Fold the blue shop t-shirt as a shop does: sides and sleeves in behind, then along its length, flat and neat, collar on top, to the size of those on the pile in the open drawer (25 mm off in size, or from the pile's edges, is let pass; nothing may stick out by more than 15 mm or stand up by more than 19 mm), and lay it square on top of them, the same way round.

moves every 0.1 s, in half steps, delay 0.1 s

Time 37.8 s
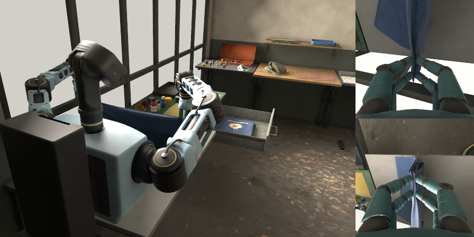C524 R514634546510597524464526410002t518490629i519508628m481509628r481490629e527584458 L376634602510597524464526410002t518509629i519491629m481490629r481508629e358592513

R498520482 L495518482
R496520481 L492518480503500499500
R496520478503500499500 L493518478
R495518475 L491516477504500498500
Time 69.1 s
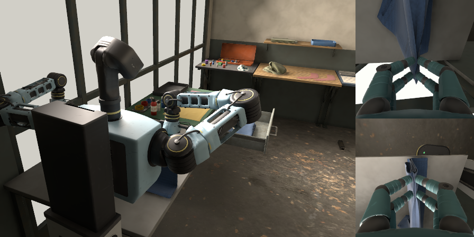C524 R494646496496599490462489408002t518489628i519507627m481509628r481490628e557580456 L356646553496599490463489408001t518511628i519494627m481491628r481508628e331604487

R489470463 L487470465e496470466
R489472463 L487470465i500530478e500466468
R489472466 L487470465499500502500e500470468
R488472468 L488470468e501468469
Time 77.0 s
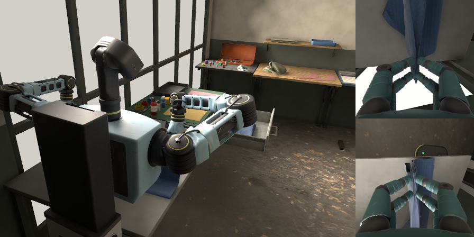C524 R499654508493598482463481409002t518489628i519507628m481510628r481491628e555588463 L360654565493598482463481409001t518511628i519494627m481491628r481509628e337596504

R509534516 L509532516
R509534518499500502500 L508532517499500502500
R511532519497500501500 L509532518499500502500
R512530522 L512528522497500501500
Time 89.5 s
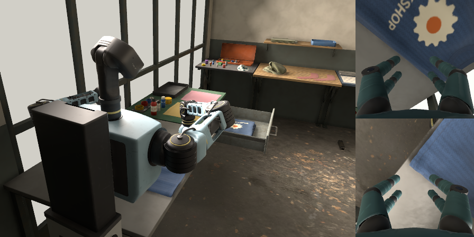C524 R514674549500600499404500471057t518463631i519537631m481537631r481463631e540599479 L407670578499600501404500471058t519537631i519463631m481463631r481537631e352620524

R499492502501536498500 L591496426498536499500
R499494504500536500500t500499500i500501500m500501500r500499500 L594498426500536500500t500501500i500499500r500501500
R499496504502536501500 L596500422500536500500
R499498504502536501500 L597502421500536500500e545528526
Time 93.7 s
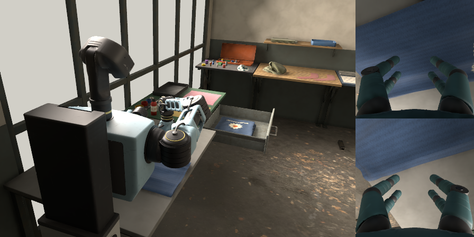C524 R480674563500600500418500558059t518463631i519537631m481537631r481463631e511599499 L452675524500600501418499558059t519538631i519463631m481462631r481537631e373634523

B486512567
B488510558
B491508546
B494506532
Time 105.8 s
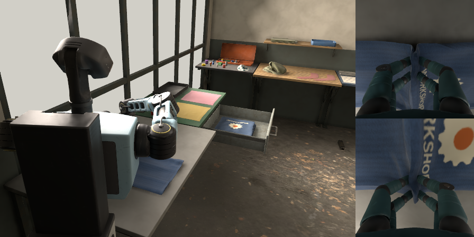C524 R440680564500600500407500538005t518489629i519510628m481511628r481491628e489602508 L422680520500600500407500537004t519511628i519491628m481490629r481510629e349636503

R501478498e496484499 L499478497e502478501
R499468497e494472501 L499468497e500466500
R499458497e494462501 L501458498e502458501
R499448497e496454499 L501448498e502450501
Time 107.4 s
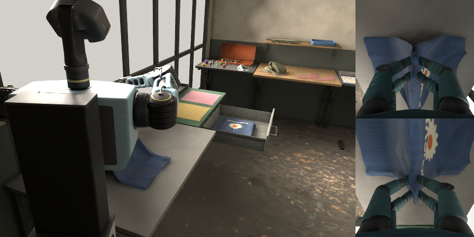C524 R440649564500600500407500537005t518489629i519510628m481511628r481491628e489571508 L422649520500600500407500537004t519511628i519491628m481490629r481510629e349606503

R501442498e494448501 L501444498e502442501
R499442497e494448501 L501442498e502444501
R501444496e494450501 L499444497e502446501
R501446496e496452499 L499444497e502448501
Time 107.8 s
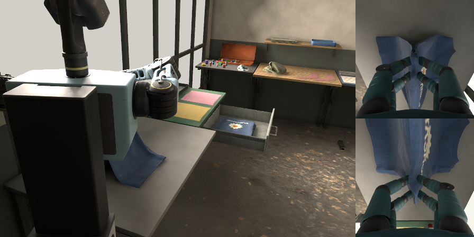C524 R440641564500600500407500538005t518489629i519510628m481511628r481491628e489563508 L422641520500600500407500537004t519511628i519491628m481490629r481510629e349597503

R502448497e496454499 L499450497e502450501
R501452498e494458501 L499452497e503452499
R501448498e494454501 L499450497e503448499
R501444498e494450501 L501444498e503444499
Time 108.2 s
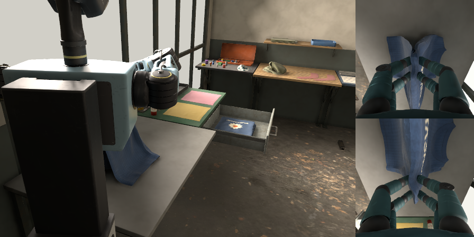C524 R440633564500600500407500538005t518489629i519510628m481511628r481491628e489555508 L422633520500600500407500537004t519511628i519491628m481490629r481510629e349589503

R501440496e494446501 L501440498e502440501
R501442496e494446501 L502442497e502442501
R501442496e496448499 L501444496e502444501
R501444498e494450501 L501444496e502446501
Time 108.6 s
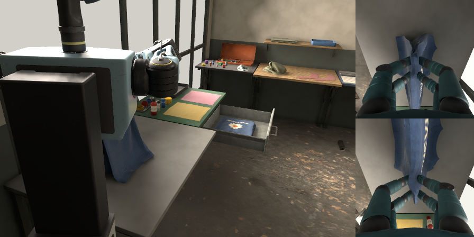C524 R440624564500600500407500538005t518489629i519510628m481511628r481491628e489546508 L422624520500600500407500537004t519511628i519491628m481490629r481510629e349580503

R501444498e494452501 L499444497e502446501
R502446497e494452501 L499446497e502448501
R501450496e494456501 L501450498e503450499
R501446496e496452499 L501446498e503448499
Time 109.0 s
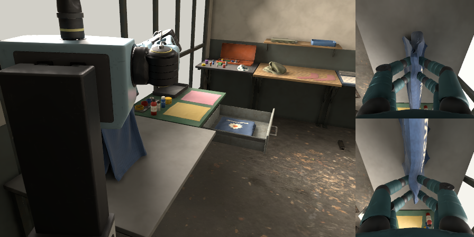C524 R440616564500600500407500537005t518489629i519510628m481511628r481491628e489538508 L422616520500600500407500537004t519511628i519491628m481490629r481510629e349572503

R502444497e494450501 L501446498e503446499
R502442497e494448501 L499444497e502444501
R502446497e494450501 L499446497e502446501
R499452497e493456500 L499452497e500448500
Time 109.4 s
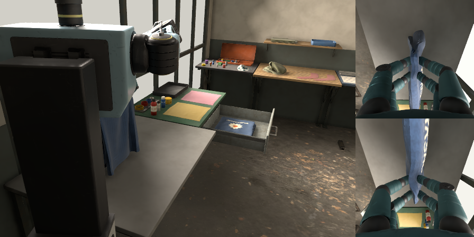C524 R440607564500600500407500538005t518489629i519510628m481511628r481491628e489529508 L422607520500600500407500537004t519511628i519491628m481490629r481510629e349563503

R499460497e492462502 L499460497e501452498
R499470497e493472500 L499472497e501464498
hold
L501490498
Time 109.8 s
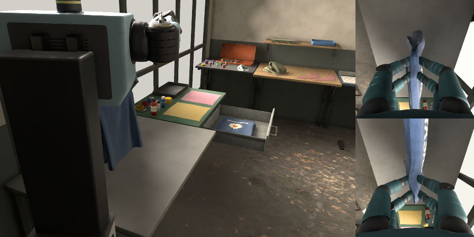C524 R440602564500600500407500538005t518489629i519510628m481511628r481491628e489524508 L422602520500600500407500538004t519511628i519491628m481490629r481510629e349557503

L501494498
R502496497
hold
hold
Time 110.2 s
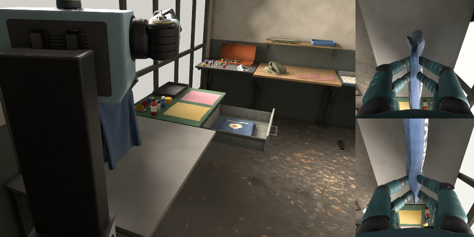C524 R440601564500600500407500538005t518489629i519510628m481511628r481491628e489523508 L422601520500600500407500537004t519511628i519491628m481490629r481510629e349557503

hold
hold
hold
hold
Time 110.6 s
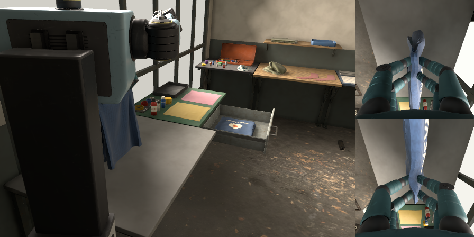C524 R440601564500600500407500537005t518489629i519510628m481511628r481491628e489523508 L422601520500600500407500537004t519511628i519491628m481490629r481510629e349557503

hold
hold
hold
hold
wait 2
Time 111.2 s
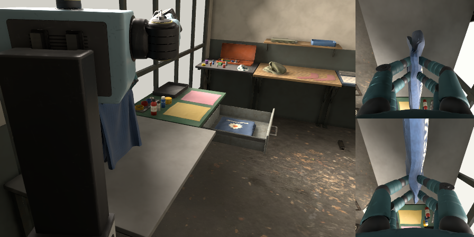C524 R440601564500600500407500538005t518489629i519510628m481511628r481491628e489523508 L422601520500600500407500537004t519511628i519491628m481490629r481510629e349557503

hold
R493498496500498500500 L497498493502498501500
R486498493498496499500 L493498488502496501500
R478498490498494499500 L488498485502494501500
R473496487500492500500 L487500484500492500500
R468496486500490500500 L483500482500490500500
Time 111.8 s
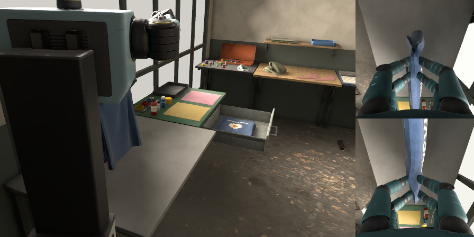C524 R437601563500600500406501535005t518489629i519510628m481511628r481491628e487524508 L421601519500600501406500535004t519511628i519491628m481490629r481510629e347557502

R464498485500488500500 L483498479500488500500
R460498485500486500500 L481498478500486500500
R458498484500484500500 L480498477500486500500
R455498481500484500500 L480500477499484502500
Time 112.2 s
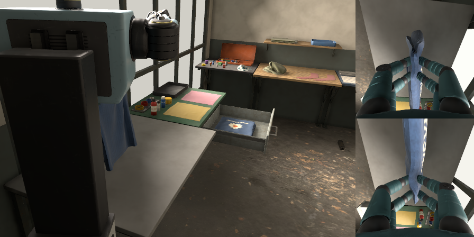C524 R431601561501600499404501528005t518489629i519510628m481511628r481491628e482524508 L418601516500600501404500528004t518511628i519492628m481490629r481510629e344558500

R455498481502484501500 L478498475499484502500
R453498480502484501500 L480498477499484502500
R453498480502484501500 L478498475500484500500
R455498481500484500500 L480500477500484500500
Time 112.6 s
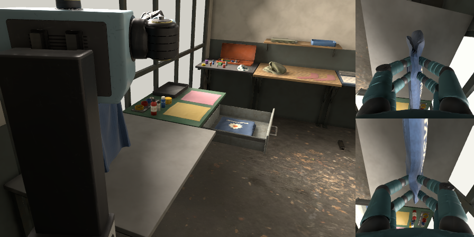C524 R423601559500600500402500520005t519489629i519510628m481511628r481491628e477525508 L414601513500600500402500520004t518511628i519492628m481490629r481510629e341558498

R456498480500484500500 L479500478500484500500
R457498481499484502500 L480498479500486500500
R460498480499486502500 L482498480500486500500
R463498483500486500500 L483498482499486502500
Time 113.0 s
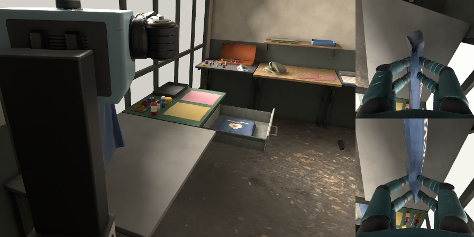C524 R416601556500600500401500512005t519489628i519510628m481510628r481491628e472526507 L411601510500600501401500512004t518511628i519492628m481490629r481510629e337559496

R468498483500488500500 L487498484499488502500
R473498487502488501500 L488500485499490502500
R476498486502490501500 L490500486500490500500
hold
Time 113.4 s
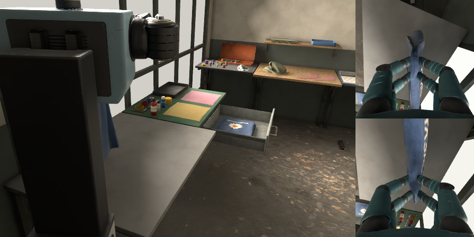C524 R411601554500600500400500506005t519489628i519510629m481510628r481491628e468527505 L408601508500600500400499506003t518511628i519492628m481490629r481510629e335559494

R493498493
R498498496500498500500 L501498496
hold
hold
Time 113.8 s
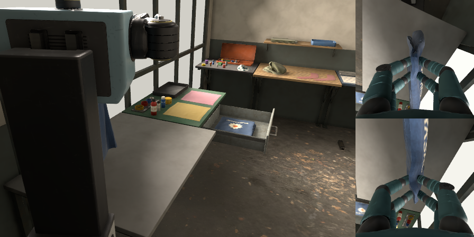C524 R410601554500600500400500504005t519489628i519510629m481510628r481491628e466528505 L408601507500600500400500504003t518511628i519492628m481490629r481510629e334559494

hold
hold
hold
R505498496
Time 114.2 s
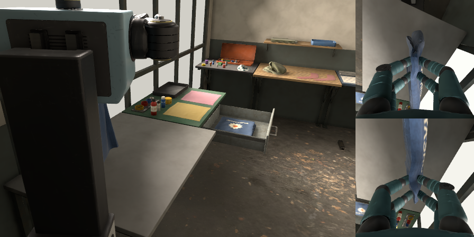C524 R410601554500600500400500504005t519489628i519510629m481510628r481491628e466528505 L408601507500600500400500504003t518511628i519492628m481490629r481510629e334559494

R506496494 L503498495
hold
hold
hold
R502498497
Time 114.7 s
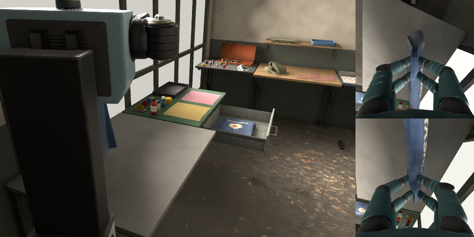C524 R410601554500600500400500504005t519489628i519510629m481510628r481491628e467527505 L408601507500600500400500504003t518511628i519492628m481490629r481510629e335559494

hold
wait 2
B498496504
B493488510
L505498496 B488478518
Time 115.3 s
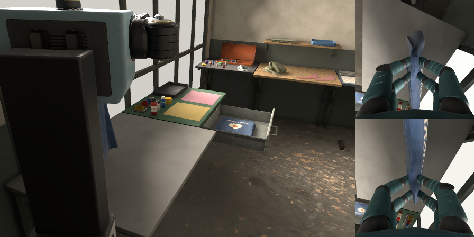C524 R409601553500600500400500503005t519489628i519510629m481510628r481491628e468527505 L408601506500600500400500503003t518511628i519492628m481490629r481510629e336559491

B484470525
B480462532
Ri500465475r500534476 B477455538
B474449543
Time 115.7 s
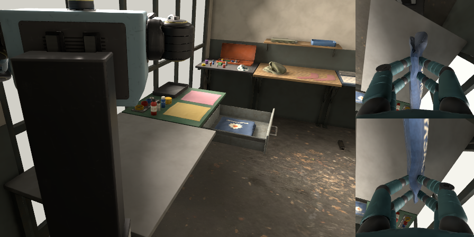C524 R414601542500600500400500494004t519489628i519510629m481510628r481491628e477527500 L417601494500600500400500494003t518511628i519492628m481490629r481510629e346559474

B472445547
Rm500466476 B470442550
B469439552
B469438552
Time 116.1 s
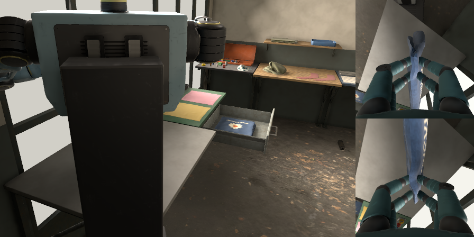C524 R421601525500600500402500479004t519489628i519510629m481510628r481491628e489527493 L432601479500600500402500479003t518511628i519492628m481491629r481510629e364559449

B470438552
B470440550
B471443548
B474448544
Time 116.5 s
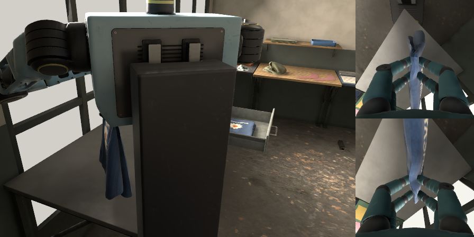C524 R433601510500600500406500465004t519490628i519510629m481510628r481491628e504528487 L450601466500600500406500465003t518511628i519492628m481491629r481510629e387559425

Ri500465474 Lt501477487 B477454540
B479461534
B483468528
B487476520
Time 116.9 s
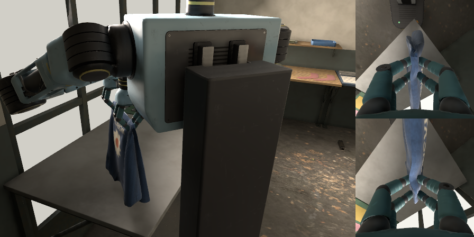C524 R441601500500600500411500455004t519490628i519510629m481510628r481491628e514528485 L463601459499600500411499455003t518511628i519492628m481491629r481510629e404559411

B492485513
B496493506
B499497502
B500496501
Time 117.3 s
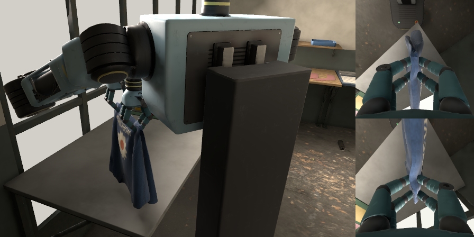C524 R443601498500600500412500453004t519490628i519510629m481510628r481491628e517528485 L466601457500600500412500453003t518511628i519492628m481491629r481510629e409559408

B501491503
B501486505
B501482506
B500478508
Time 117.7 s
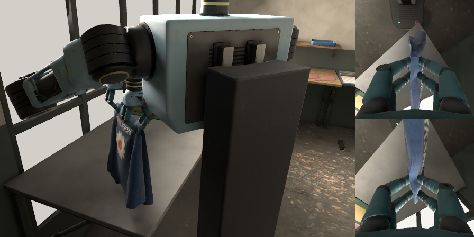C524 R446601500500600500412500452004t519490628i519510629m481510628r481491628e520527489 L469601459500600500412500452003t518511628i519492628m481491629r481510629e413559410

B501474509
B501471510
B502468512
B502464513
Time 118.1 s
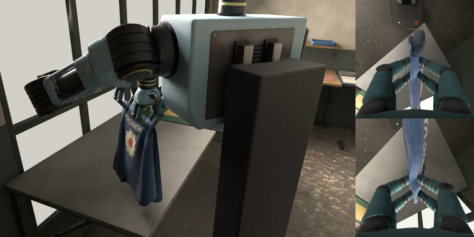C524 R453601504500600500414500449004t519490628i519510629m481510628r481491628e528527494 L478601463500600500414500449003t518511628i519492628m481491629r481510629e423559413

B502460514
B502456515
B502453517
B502450518
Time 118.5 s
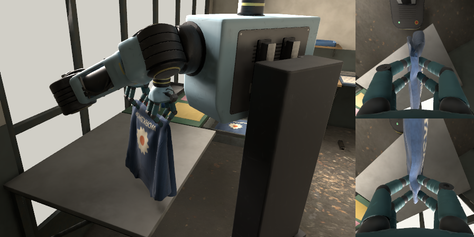C524 R465601510500600500416500445004t519490628i519510629m481510628r481491628e539527504 L491601471500600500416500445003t518511628i519492628m481491629r481510629e438559418

B503447519
B503445520
B503442521
B503439522
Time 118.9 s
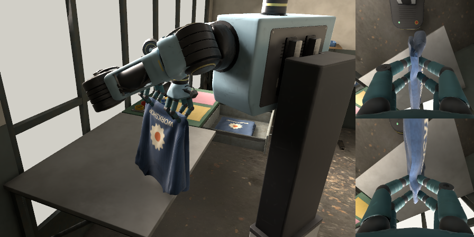C524 R478601519500600500420500440004t519490628i519510629m481510628r481491628e553527517 L506601481500600500420500440003t518511628i519492628m481491629r481510629e457559425

B504437522
B504435523
B504433524
B504431525
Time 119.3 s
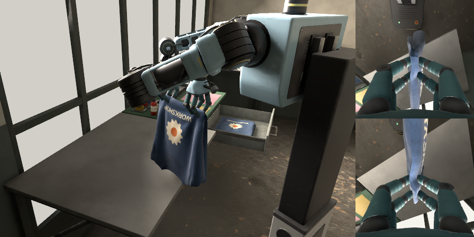C524 R493601530500600500424500435004t519490628i519510629m481510628r481491628e568527534 L524601495500600500424500435003t518511628i519492628m481491629r481510629e479559435

B504430525
B504429525
B504428526
B504426526
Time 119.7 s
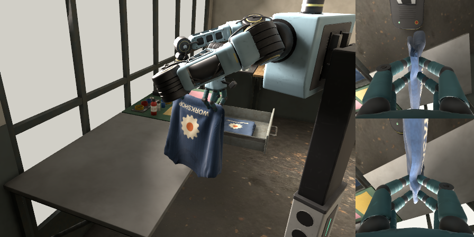C524 R509601544500600500429500429003t519490628i519510629m481510628r481491628e583527553 L542601511500600500429500429003t518511628i519492628m481491629r481510629e502559448

B504426526
B505426526
B505425527
B505425527
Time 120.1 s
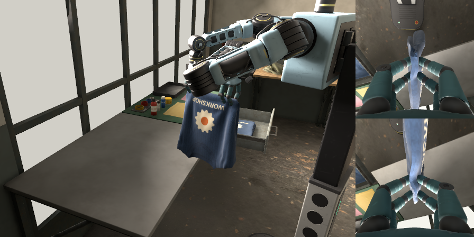C524 R524601560500600500435500424003t519490628i519510629m481510628r481491628e598527575 L560601530500600500435500424003t518511628i519492628m481491629r481510629e525559464

B504426527
B504427526
B504427526
B504428526
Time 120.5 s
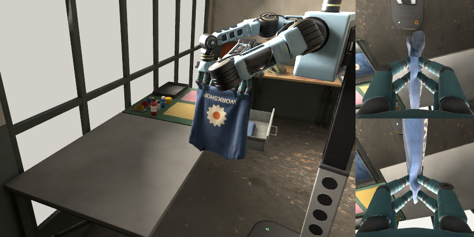C524 R538601576500600500441500419003t519490628i519510629m481510628r481491628e610527597 L577601549500600500441500419003t518511628i519492628m481491629r481510629e547559481

B504429525
B504430525
B504431524
B504434524
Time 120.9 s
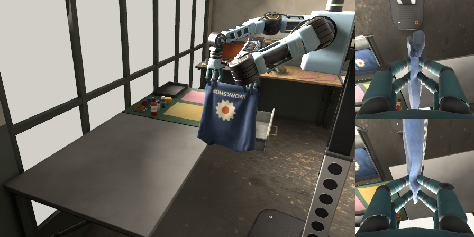C524 R550601593500600500448500415003t519490628i519510629m481510628r481491628e620527619 L590601569500600500448500415003t518511628i519492628m481491629r481510629e566559498

B504436523
B504438522
B503440521
B503443520
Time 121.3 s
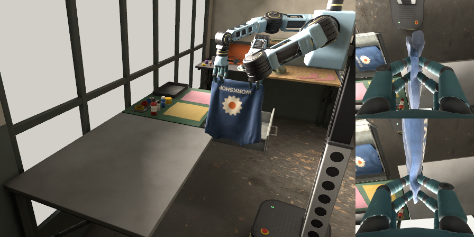C524 R560601609500600500453500411003t519491628i519510629m481510628r481491628e628527640 L601601587500600500453500412003t518511628i519492628m481491629r481510629e582559515

B503445520
B503448519
Rm500466476 B502451517
B502455516
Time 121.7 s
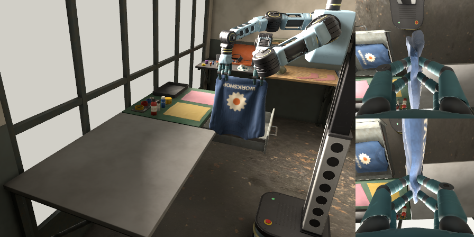C524 R567601623500600500458500409003t519491628i519510629m481510628r481491628e633527657 L610601604500600500458500409003t518511628i519492628m481492629r481510629e594559530

B502458515
B502462514
B502465513
B502468511
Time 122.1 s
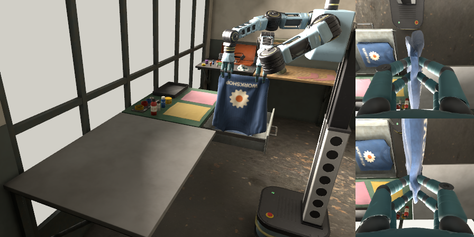C524 R572601633500600500462500407003t519491628i519510629m481510628r481491628e637527670 L616601616500600500462500407003t518511628i519492628m481492629r481510629e603559542

B501472510
B501476508
B501480507
B501484506
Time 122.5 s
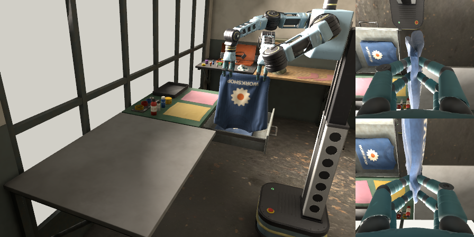C524 R575601640500600500465500406003t519491628i519510629m481510628r481491628e639527679 L619601624500600500465500406003t518511628i519492628m481492629r481510629e608559550

B500489505
B500493503
B500496501
hold
